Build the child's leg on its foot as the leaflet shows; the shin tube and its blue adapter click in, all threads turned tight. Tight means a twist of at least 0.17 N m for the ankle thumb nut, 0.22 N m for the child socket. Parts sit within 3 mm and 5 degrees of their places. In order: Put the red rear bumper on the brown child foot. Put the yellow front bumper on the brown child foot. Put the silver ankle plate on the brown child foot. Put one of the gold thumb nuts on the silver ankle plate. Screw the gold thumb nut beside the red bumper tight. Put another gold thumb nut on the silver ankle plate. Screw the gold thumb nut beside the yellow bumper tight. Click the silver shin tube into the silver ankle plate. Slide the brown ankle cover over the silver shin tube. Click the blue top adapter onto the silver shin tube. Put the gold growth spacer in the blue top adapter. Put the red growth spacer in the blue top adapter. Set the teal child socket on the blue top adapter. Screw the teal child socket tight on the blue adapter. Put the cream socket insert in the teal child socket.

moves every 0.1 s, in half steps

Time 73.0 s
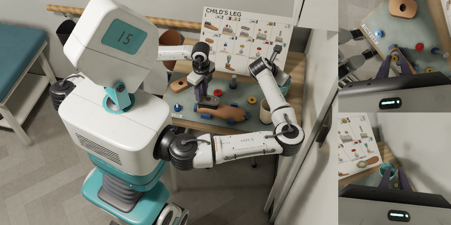C553 R604771496554570546564500423026e576724391 L517793491500600500565500576032e443738503

hold
hold
hold
hold
L500498500500508500496
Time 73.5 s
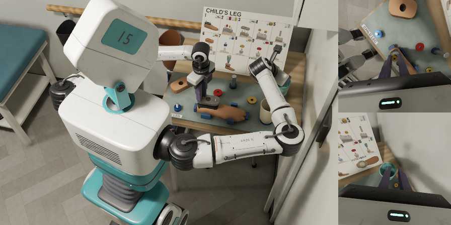C553 R604771496554570546564500423026e576724391 L517793491500600500565500576021e443738503

L500500500501546502500
L500500500501586502500
L500500500500604500500
L500500500500608500500
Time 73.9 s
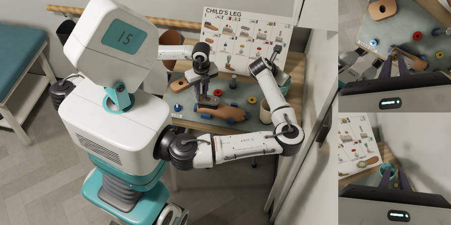C553 R604771496554570546564500423026e576724391 L517793491500600500595500531021e443736503

L500500500500608500500
L500500500500608500500
L500500500500608500500
L500500500500608500500
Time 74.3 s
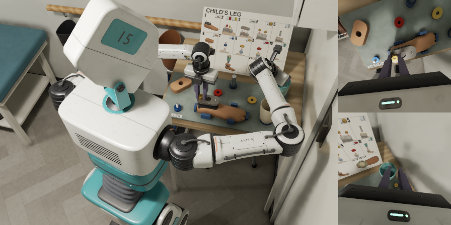C553 R604771496554570546564500423026e576724391 L517793491500600500587500451021e443734504

L500500500500608500500
L500500500500608500500
L500500500500608500500
L500500500500606500500
